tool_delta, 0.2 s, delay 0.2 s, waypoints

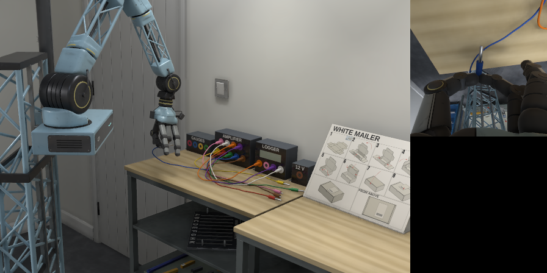R -187 645 2201, -13 98 -12, 55 -2 -83, 0, tips 0 -11 158, 30 98 175, 0 9 161, -30 109 169. Base. Camera 757, 0 26 97, 100 -1 0

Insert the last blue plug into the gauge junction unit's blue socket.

R574420474500501485501t500513492i500495502m500479486r500493504 B500500501
